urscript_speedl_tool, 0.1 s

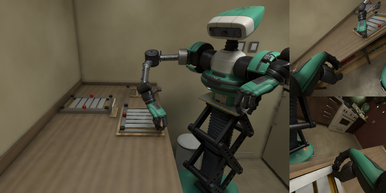R 90 523 857, -1 100 0, 71 0 -70, 20, tips 15 29 124, 24 64 125, 6 65 125, -10 40 60, -21 40 54. L 365 288 590, 1 100 1, 100 -1 4, 16, tips 15 -31 125, 23 -61 126, 7 -62 126, -10 -40 66, -21 -39 59. Base. Camera 573, 1 38 93, 100 -3 0

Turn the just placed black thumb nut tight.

speedl(in_tool([0.000, 0.000, 0.000, -0.08, 0.04, 1.22]), a=5) # right
rq_move(241) # right
set_thumb([0.001, 0.021, 0.001]) # right
set_index([0.000, -0.013, -0.008]) # right
set_middle([0.003, -0.015, -0.007]) # right
set_ring([0.000, 0.000, 0.000]) # right
set_little([-0.003, 0.002, -0.014]) # right
speedl(in_tool([0.000, 0.000, 0.000, 0.00, 0.00, 0.00]), a=5) # left
rq_move(213) # left
set_thumb([0.000, 0.000, 0.000]) # left
set_index([0.000, 0.000, 0.000]) # left
set_middle([0.000, 0.000, 0.000]) # left
set_ring([0.000, 0.000, 0.000]) # left
set_little([0.000, 0.000, 0.000]) # left
set_base([0.000, 0.000, 0.00])
